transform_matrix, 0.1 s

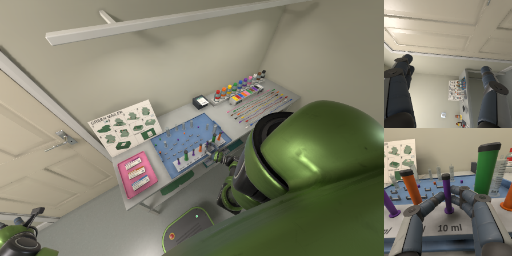R 449 -414 63, 100 1 -2, 1 -100 1, 7, tips 0 -13 144, 12 11 146, -12 11 146. L 467 483 388, 83 56 0, 0 0 -100, 126, tips 0 75 145, 12 -74 147, -12 -74 147. Base. Head -33 52. Camera 94 -41 899, 52 -34 -78, -55 -84 0
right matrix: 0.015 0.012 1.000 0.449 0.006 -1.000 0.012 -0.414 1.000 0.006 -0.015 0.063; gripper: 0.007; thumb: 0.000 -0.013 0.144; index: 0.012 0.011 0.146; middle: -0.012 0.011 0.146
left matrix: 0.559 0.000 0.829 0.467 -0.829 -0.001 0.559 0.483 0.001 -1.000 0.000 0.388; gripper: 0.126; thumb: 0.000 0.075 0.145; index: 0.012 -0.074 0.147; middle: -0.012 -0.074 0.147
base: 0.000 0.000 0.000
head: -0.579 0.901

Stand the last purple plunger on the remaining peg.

right matrix: 0.019 0.012 1.000 0.449 0.004 -1.000 0.012 -0.414 1.000 0.004 -0.019 0.063; gripper: 0.000; thumb: 0.000 -0.008 0.143; index: 0.012 0.007 0.145; middle: -0.012 0.007 0.145
left matrix: 0.559 0.000 0.829 0.467 -0.829 -0.002 0.559 0.483 0.002 -1.000 -0.001 0.388
